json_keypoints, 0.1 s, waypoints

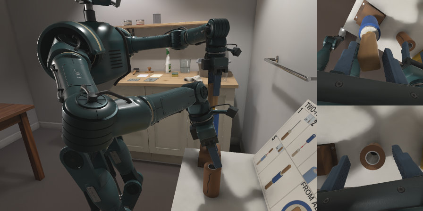R 470 -246 942, 34 0 -94, -3 -100 -1, 72. L 483 -71 1098, -1 0 -100, 19 -98 0, 44. Base. Camera 365 -767 1291, -11 94 -34, 99 10 -4
{"right": {"points": [429.8, -245.4, 1055.4, 471.6, -199.9, 942.7, 468.5, -291.8, 942.0]}, "left": {"points": [483.5, -70.7, 1218.5, 488.7, -102.5, 1098.5, 476.3, -39.6, 1098.5]}, "base": [0.0, 0.0, 0.000]}

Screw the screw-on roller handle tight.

{"right": {"points": [430.2, -244.8, 1055.0, 472.0, -199.4, 942.3, 468.9, -291.2, 941.6]}, "left": {"points": [483.6, -70.4, 1218.0, 496.6, -99.9, 1098.1, 468.9, -42.1, 1098.0]}, "base": [0.1, -0.2, 0.000]}
